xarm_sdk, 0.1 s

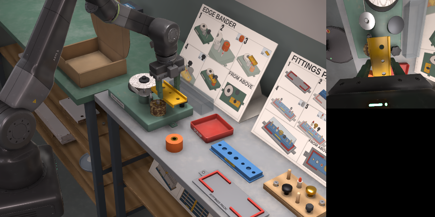R 583 228 124, 5 1 -100, 96 29 5, 56. Base. Camera 150 -1275 1095, 22 80 -55, 96 -28 -2
arm.set_servo_cartesian([583.3, 228.3, 123.8, 177.3, 0.1, 106.8])
arm.set_gripper_position(434)
base.move(0.0, 0.0, 0.0)

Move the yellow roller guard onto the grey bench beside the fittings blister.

arm.set_servo_cartesian([618.5, 189.4, 120.8, 178.5, 0.4, 106.8])
arm.set_gripper_position(347)
base.move(-0.1, 0.1, 0.0)
